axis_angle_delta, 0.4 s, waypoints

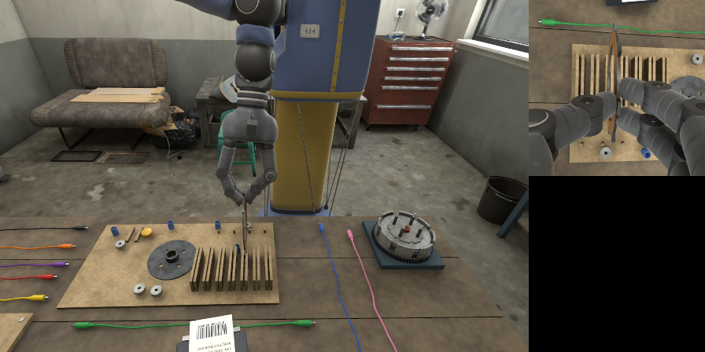R 779 -238 222, 38 -7 -92, 1 -100 8, 0, tips 0 -10 176, 15 9 178, -15 9 177. Base. Camera 1228 -191 579, -82 -1 -57, -2 100 1

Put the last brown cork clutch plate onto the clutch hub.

position: -2.7 14.0 -0.3; rotation: 0.93 0.31 0.18 26.3; thumb: 0.0 2.5 -1.4; index: 0.0 -2.0 -1.0; middle: 0.0 -2.1 -1.0
base: 0.0 0.0 0.0
